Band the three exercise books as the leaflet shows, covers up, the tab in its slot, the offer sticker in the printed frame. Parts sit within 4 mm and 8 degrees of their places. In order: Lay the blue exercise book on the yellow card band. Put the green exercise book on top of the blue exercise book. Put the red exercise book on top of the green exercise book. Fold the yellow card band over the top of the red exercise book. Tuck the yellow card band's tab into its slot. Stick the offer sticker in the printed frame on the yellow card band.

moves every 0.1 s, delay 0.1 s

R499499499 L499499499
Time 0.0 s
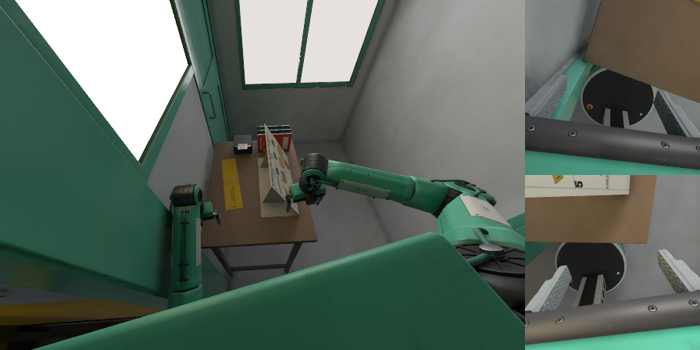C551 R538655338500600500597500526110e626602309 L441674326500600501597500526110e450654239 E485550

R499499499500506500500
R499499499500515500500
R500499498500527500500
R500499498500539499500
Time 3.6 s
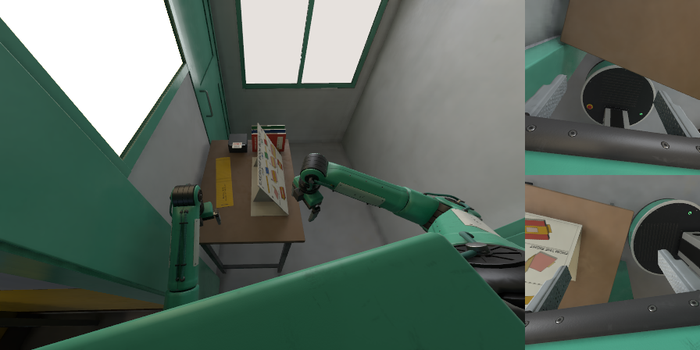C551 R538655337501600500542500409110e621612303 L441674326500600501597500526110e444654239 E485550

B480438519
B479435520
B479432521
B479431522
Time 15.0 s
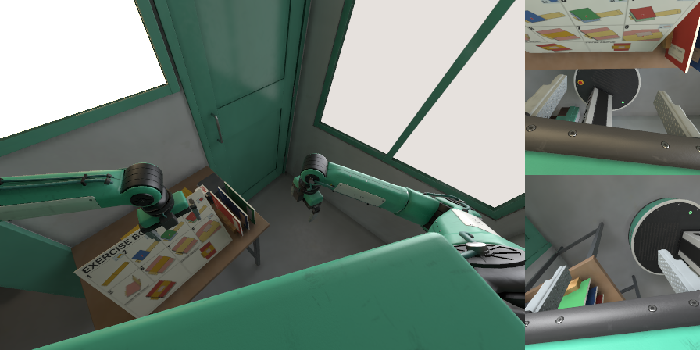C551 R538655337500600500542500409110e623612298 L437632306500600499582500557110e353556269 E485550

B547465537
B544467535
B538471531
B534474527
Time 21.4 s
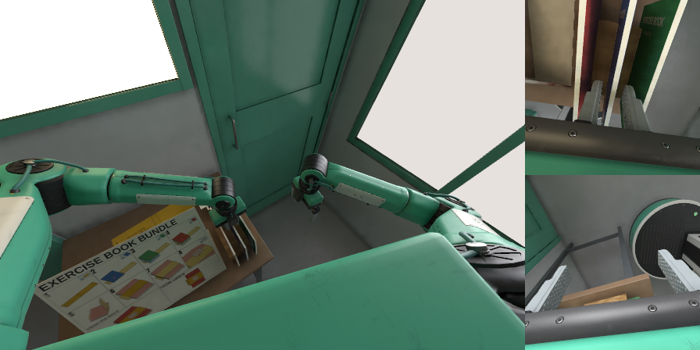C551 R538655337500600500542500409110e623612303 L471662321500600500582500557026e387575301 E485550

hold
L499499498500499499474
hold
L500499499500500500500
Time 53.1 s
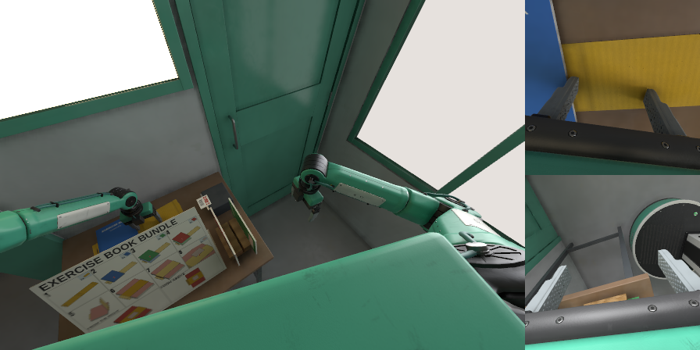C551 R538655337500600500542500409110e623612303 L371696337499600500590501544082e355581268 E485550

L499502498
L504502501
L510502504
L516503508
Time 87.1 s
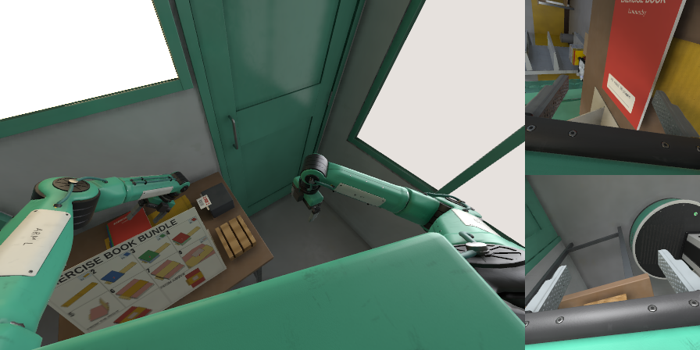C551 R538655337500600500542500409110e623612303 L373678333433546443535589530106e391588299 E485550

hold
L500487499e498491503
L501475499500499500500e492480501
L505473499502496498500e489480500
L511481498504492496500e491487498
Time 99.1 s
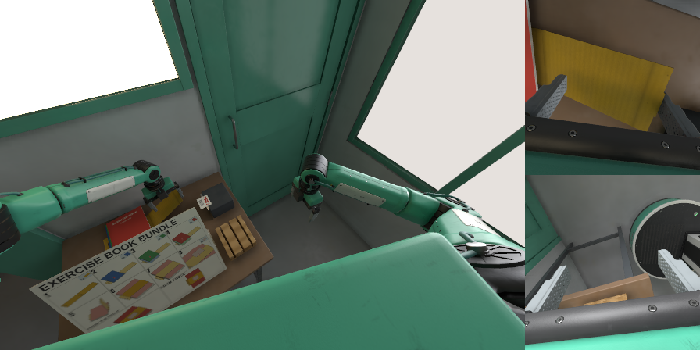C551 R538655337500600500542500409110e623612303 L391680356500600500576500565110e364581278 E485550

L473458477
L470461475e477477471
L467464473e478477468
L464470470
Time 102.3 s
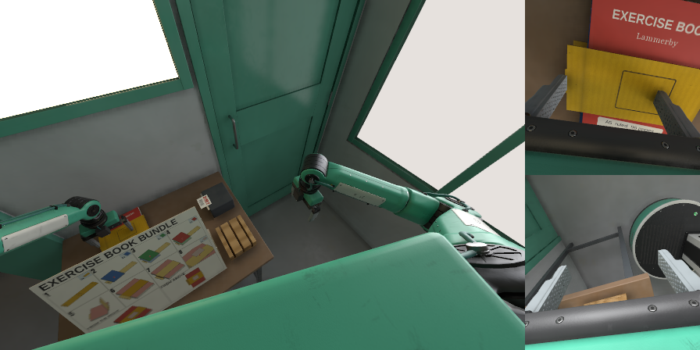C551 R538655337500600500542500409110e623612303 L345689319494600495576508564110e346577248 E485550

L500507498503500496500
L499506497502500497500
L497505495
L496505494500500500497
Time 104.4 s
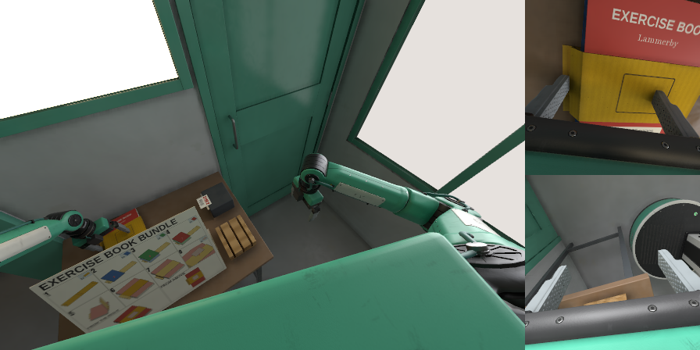C551 R538655338500600500542500409110e623612304 L342693318510599510575486564110e344581240 E485550

L498498496494500507500
L498495497493500508500
L499492498493500508500
L500490499493500508500
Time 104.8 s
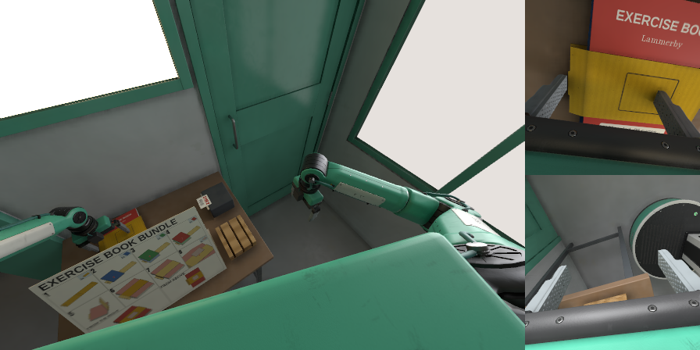C551 R538654337500600500542500409110e623612303 L342691317502600502576497565110e344578243 E485550

L501490500493500509500
L502491501493500510500
L506492503493500508500
L509494506495500506500
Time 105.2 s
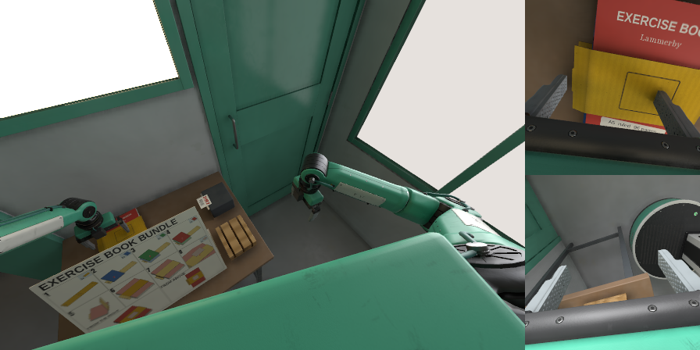C551 R538654337500600500542500409110e623612303 L343687317490599492575513565110e345576247 E485550

L513497509497500504500
L515499511
L515501511502500498500
L512503509504501495500
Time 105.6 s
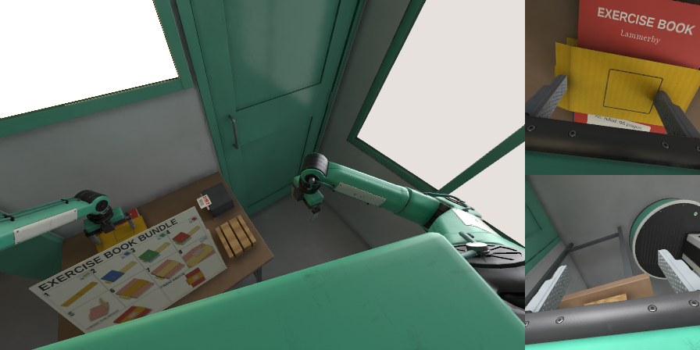C551 R538654337500600500542500409110e623612303 L348686322486598488574518564110e348577253 E485550

L509504506505500494500e501502501
L506505504504500495500
L504506502503500497500
L502507500502500498500
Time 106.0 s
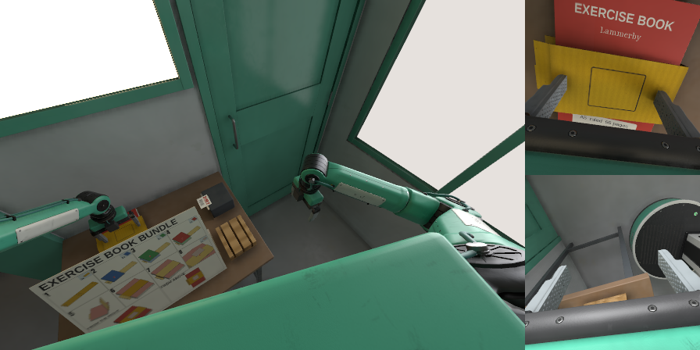C551 R538654337500600500542500409110e623612303 L351689324493600494576509565110e348578254 E485550

L500506498
L499507497500500499500
L497506496
L495505494
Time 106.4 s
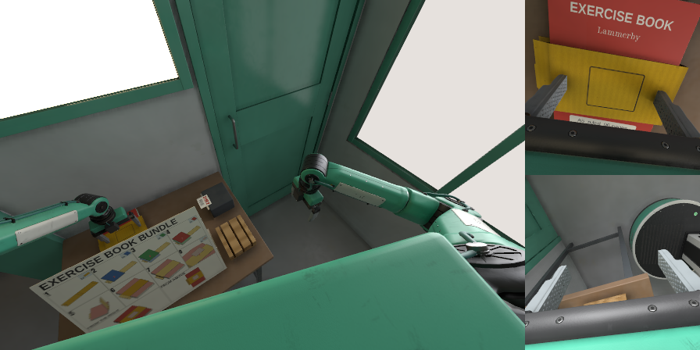C551 R538655338500600500542500409110e623612304 L350690325496600497576505565110e348579253 E485550

L494505493
L493504492
L492504491
L493505492
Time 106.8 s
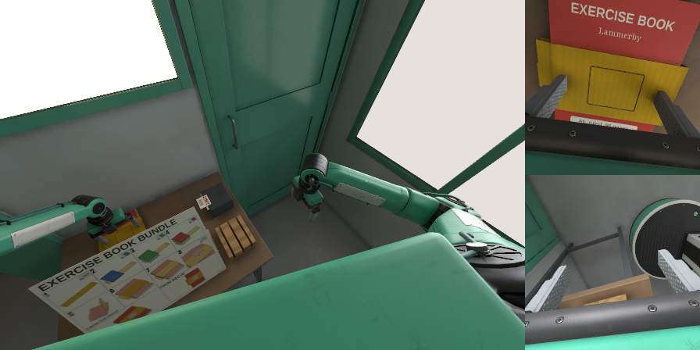C551 R537655337500600500542500409110e623612303 L349690323497600498576504565110e347579251 E485550

hold
hold
L497506495
hold
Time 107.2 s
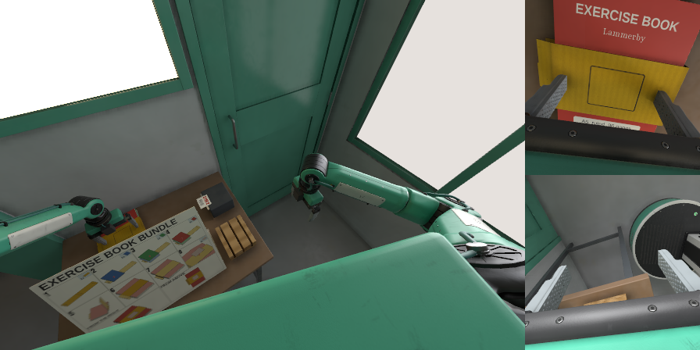C551 R538655338500600500542500409110e623612304 L348690323497600498576503565110e347579251 E485550

hold
hold
L496506495
L496506494
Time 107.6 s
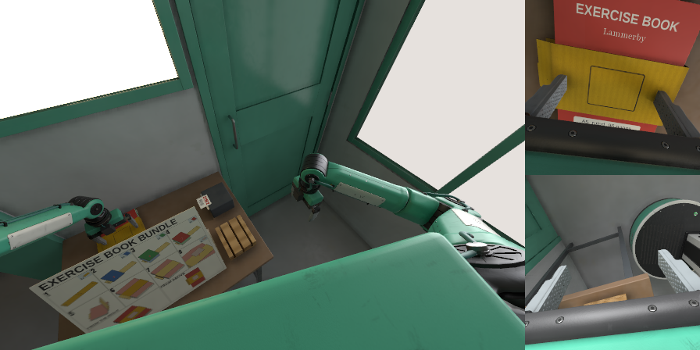C551 R538655338500600500542500409110e623612304 L348690323497600498576503565110e346579250 E485550

L495506493
L494506492498499503500
hold
L496506494
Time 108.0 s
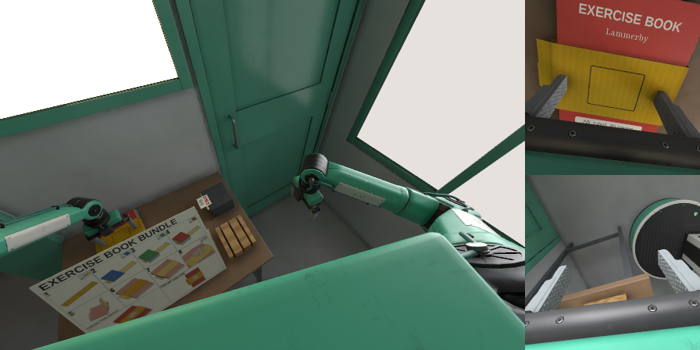C551 R538655338500600500542500409110e623612304 L347690322497600498576503565110e346578249 E485550

hold
hold
hold
hold
L499506496499500501500
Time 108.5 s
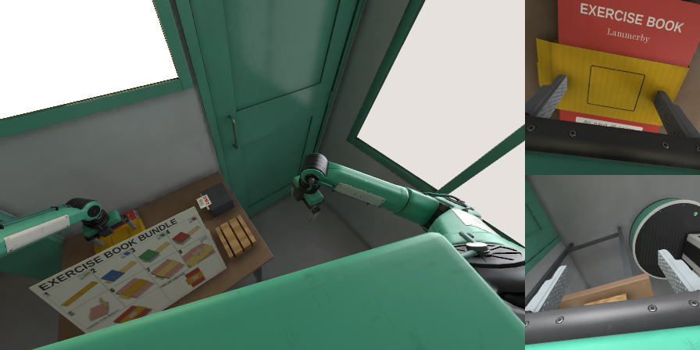C551 R538655338500600500542500409110e623612304 L347690321497600498576504565110e346578249 E485550

L499507497500500500500
L499507497500500499500
L499507496501500499500
L499507497500500499500
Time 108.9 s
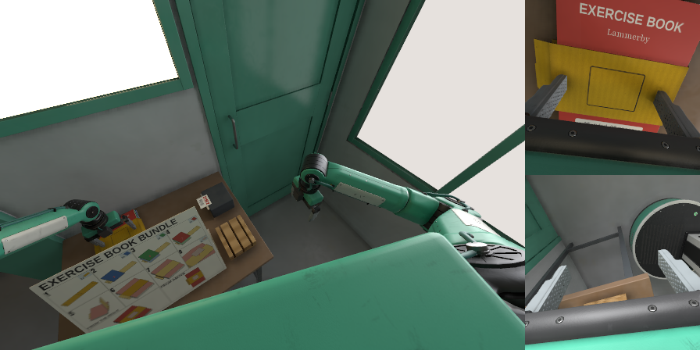C551 R538655338500600500542500409110e623612304 L347691321499600500576500565110e346579248 E485550

L500507497
L501507498
L502507499500500500500
L503507500
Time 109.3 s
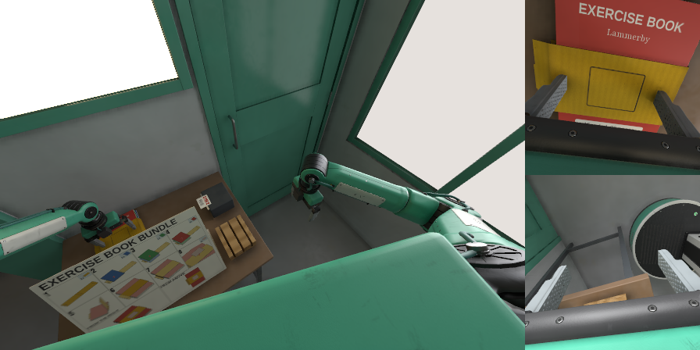C551 R537655338500600500542500409110e623612304 L346691322500600501576499565110e346579248 E485550

L504507500
L505507501
L505507501
hold
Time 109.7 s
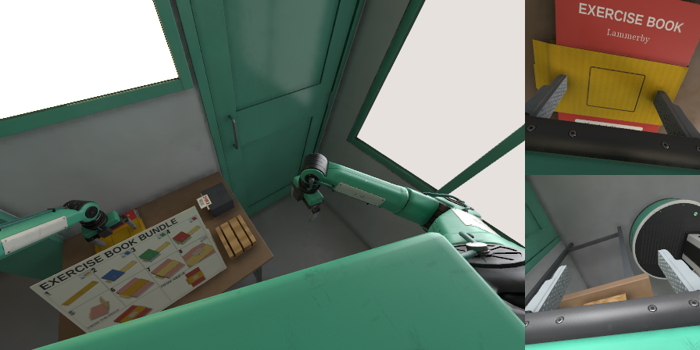C550 R538655338500600500542500409110e623613304 L347691322500600501576499565110e346579248 E485550

hold
hold
hold
hold
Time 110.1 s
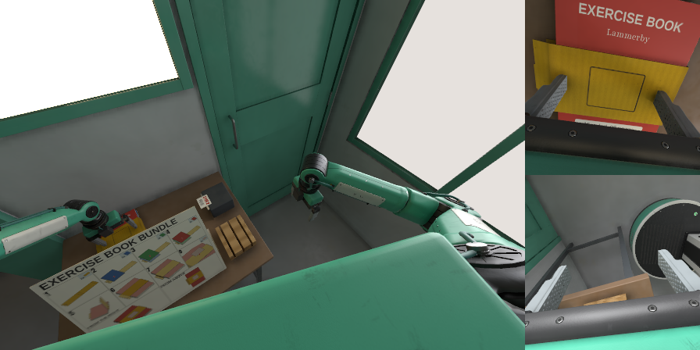C550 R537655338500600500542500409110e623613304 L347691323501600502576498565110e346579248 E485550

L502507499
hold
L503507499
hold
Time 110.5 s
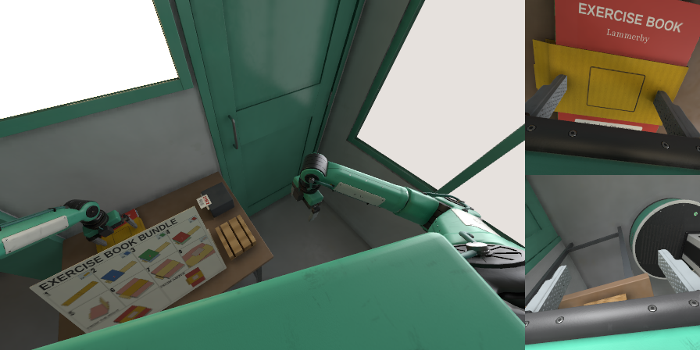C550 R538655338500600500542500409110e623613304 L348691323501600502576498565110e346579248 E485550

L502507499
L501506499
L501502498498500502500
L500499498497500503500
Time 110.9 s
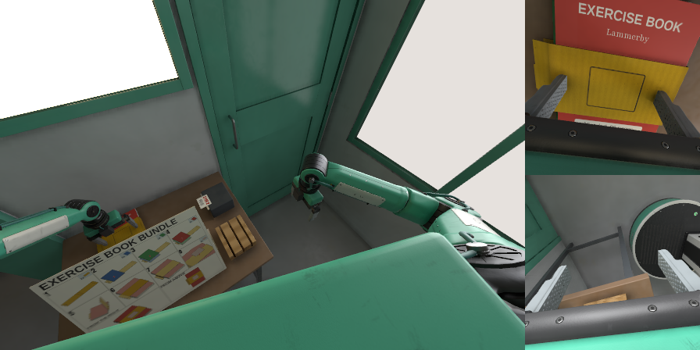C550 R538655338500600500542500409110e623612304 L348690323501600502576498565110e346579248 E485550

L498496496497500504500
L495494494497500504500
L491494490496500505500
L488494488496500505500e500494503
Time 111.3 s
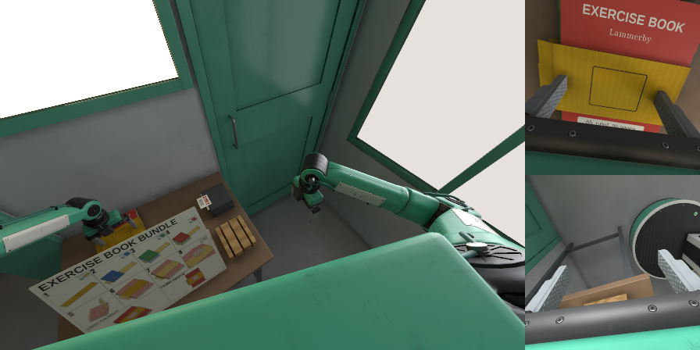C551 R538654337500600500542500409110e623612303 L348689321497600498576503565110e346578248 E485550

L488497488
L490499491
L493503493501500499500
L496505496502499497500
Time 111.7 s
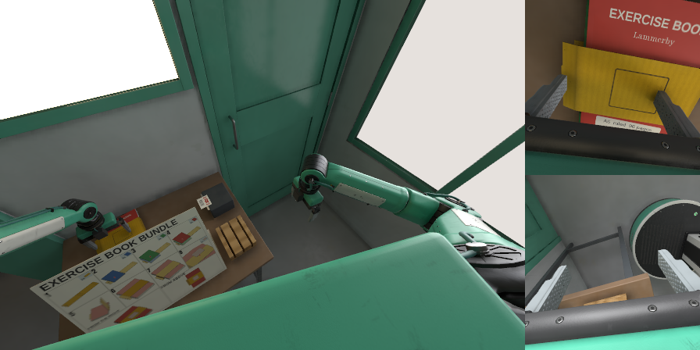C551 R538655337500600500542500409110e623613303 L343689317493600495576509565110e345577247 E485550

L499507497503500496500
L500508498504500496500
L501509498504500495500
L501510498504500495500
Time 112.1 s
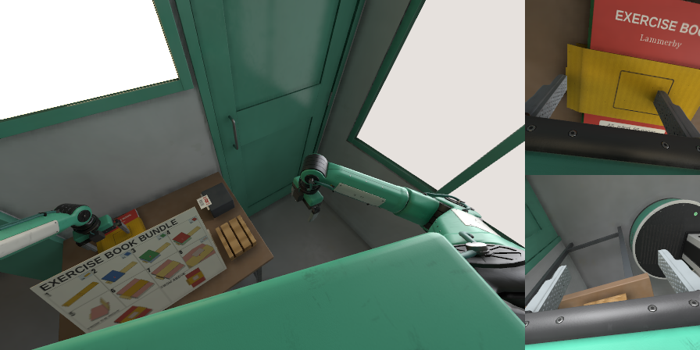C551 R538655337500600500542500409110e623613303 L342691317499600500576501565110e345578244 E485550

L501511498503500495500
L500511497503500496500
L500511497502500497500
L500510497501500498500
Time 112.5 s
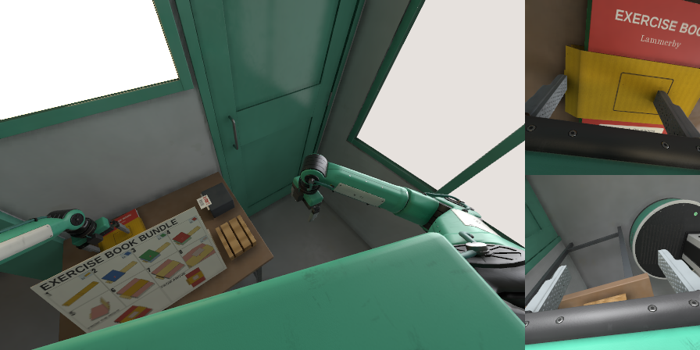C551 R538655338500600500542500409110e623613304 L341693317508599508575489565110e344580241 E485550

hold
hold
hold
hold
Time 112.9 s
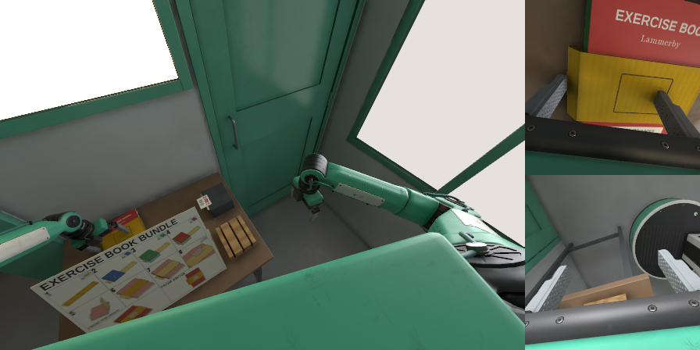C550 R538655338500600500542500409110e623613304 L341693317511599511575484565110e344581240 E485550

L500507497498500502500
hold
L500507498499500501500
L500507498499500500495
L500507498499500501500
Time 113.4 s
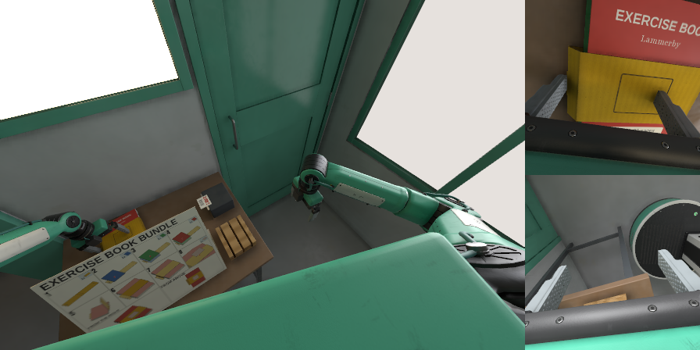C551 R538655338500600500542500409110e623613304 L341693317512599512575483564110e344581239 E485550

L501507499
hold
L502506499499500501491
L502506500
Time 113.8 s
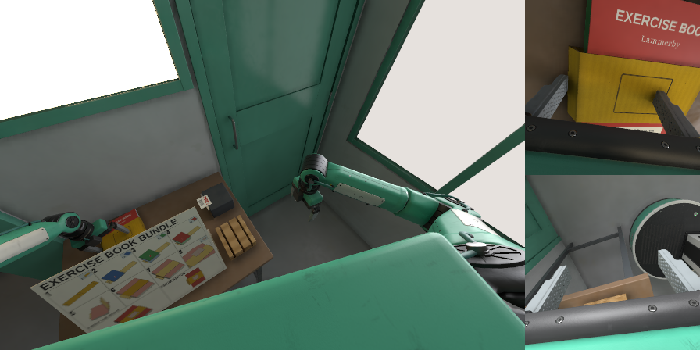C550 R538655338500600500542500409110e623613304 L341693317512598512574483564107e344581239 E485550

hold
L503507500
hold
hold
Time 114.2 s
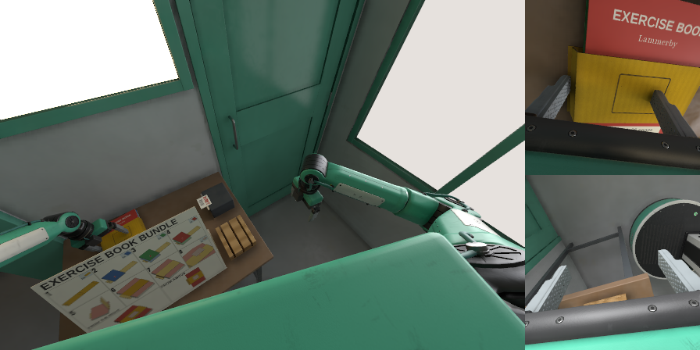C550 R538655338500600500542500409110e623613304 L341693318513598512574482564101e344581239 E485550

hold
hold
L503507500498500501493
L504507501
L504507502499500501500
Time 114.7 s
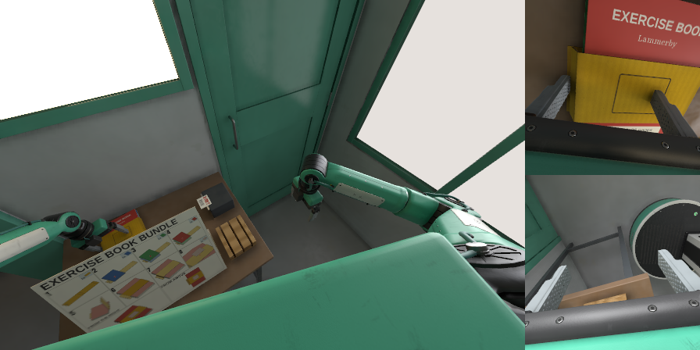C550 R538655338500600500542500409110e623613304 L342693318513598512574483564099e344581240 E485550

L504507502
L505507502499500501493
hold
L503506500
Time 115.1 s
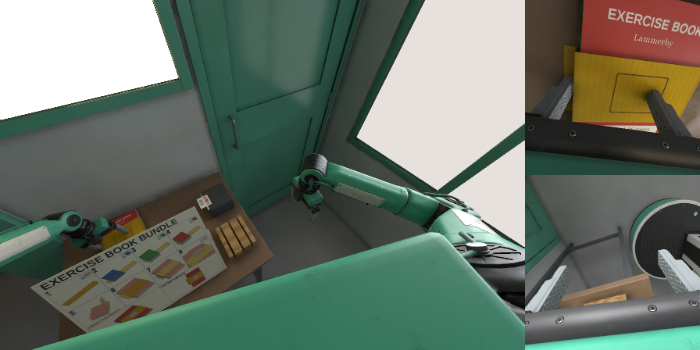C550 R538655338500600500542500409110e623613304 L343693319513598512574483564092e344581240 E485550

L504506500500500500500
hold
hold
hold
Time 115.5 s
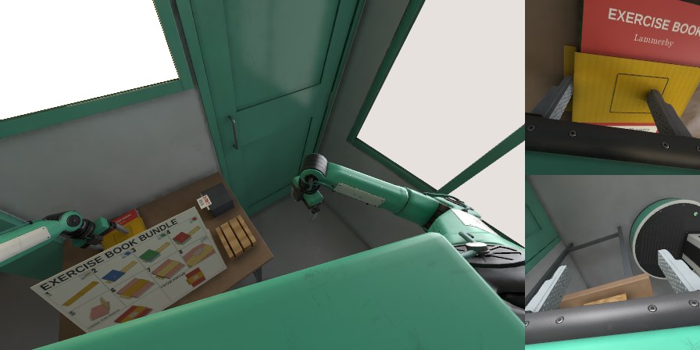C550 R538655338500600500542500409110e623613304 L343693319513598513574482564092e344581240 E485550

hold
L503506500499500501500
L503505500499500501505
L502505499498500502500
L501504498
L499503497498500502500
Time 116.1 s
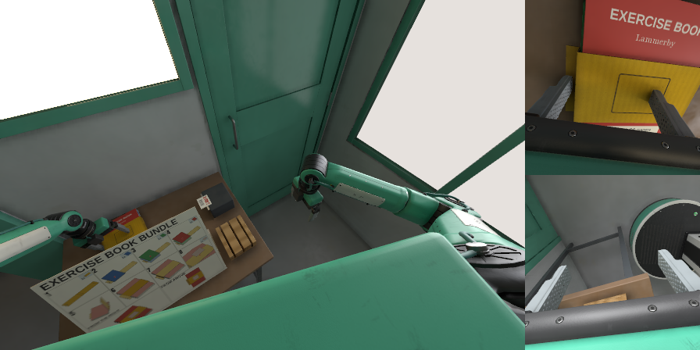C551 R538655338500600500542500409110e623613304 L343693319512598512574483565097e344581240 E485550

L498502496498500502507
L498499496
L499495497498500503500
L499487498497500504500
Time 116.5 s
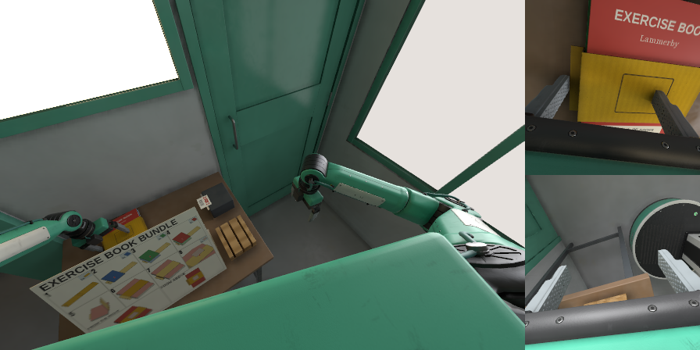C551 R538655337500600500542500409110e623613303 L343692317511599511575484565104e344581239 E485550

L500480499496500505500e498487504
L500479499496500505500
L500484499497500504500
L500491499
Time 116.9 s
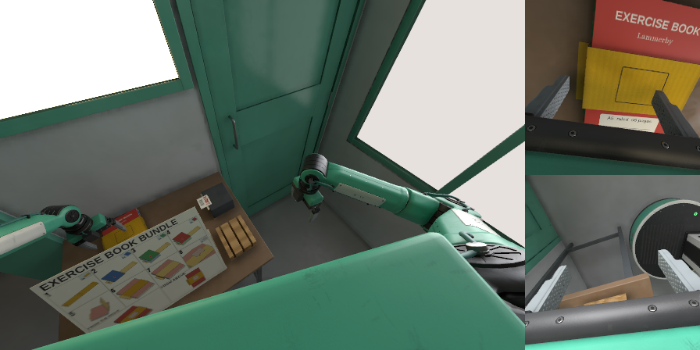C551 R538655337500600500542500409110e623613303 L342685317505600506575492565104e343576239 E485550

L501496499499500501500
hold
hold
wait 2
L502499500
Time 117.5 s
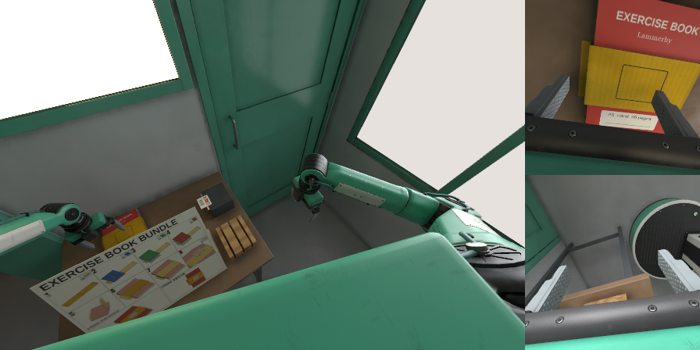C551 R538655337500600500542500409110e623612303 L342684317504600504575494566104e343575239 E485550

hold
hold
hold
L501484499
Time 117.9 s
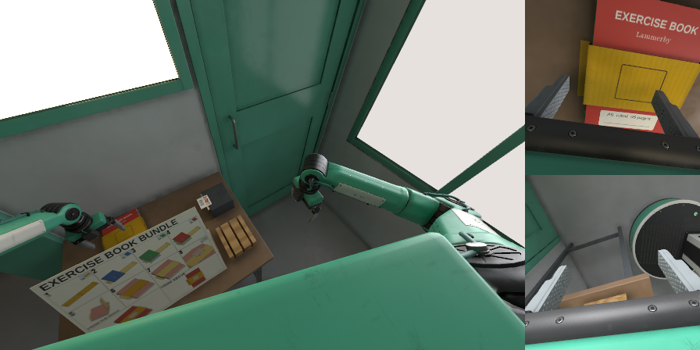C551 R538655337500600500542500409110e623612303 L342684317504600504575494566104e343575239 E485550

L502469498500502500481
L504458493500508500500
L506454487500514500467
L507454484500517500500
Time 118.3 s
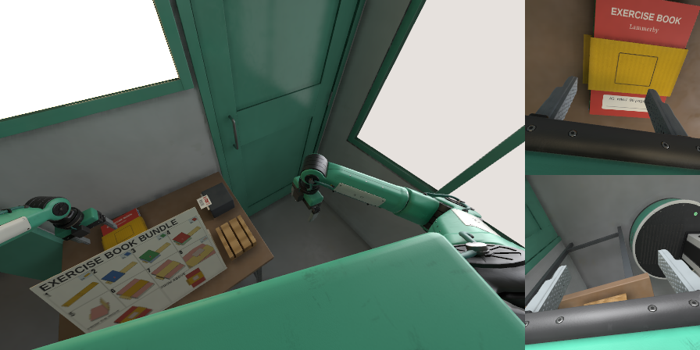C551 R538655337500600500542500409110e624612303 L344671315504600504580494560075e341570234 E485550

L508457483500519500481
L509460483499520500500
L509462484499520500494
L509465483499520500500
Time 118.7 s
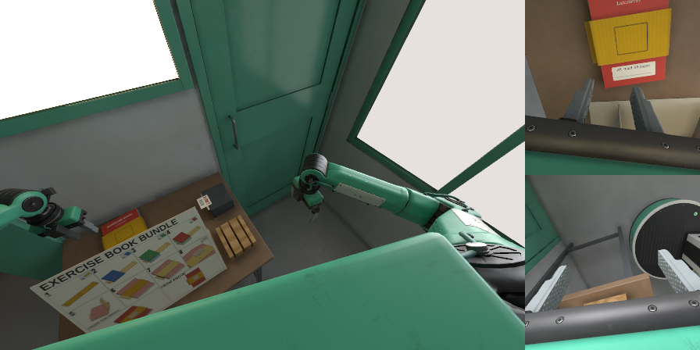C551 R538655337500600500542500409110e623613303 L347654309504600503593495535040e339564223 E485550

L509466483500520499500
L509470483500519499500
L509472483500519500500
L507478486499516500500
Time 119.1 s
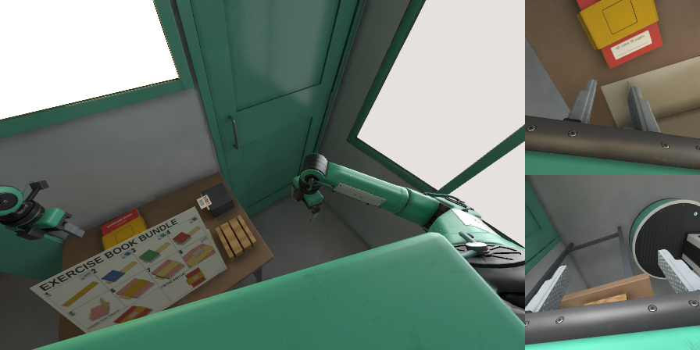C551 R538655337500600500542500409110e623613303 L350641302505600502600494507040e339560213 E485550

L505485490499511500500
L503492495500505500500
L502497498500502500500
hold
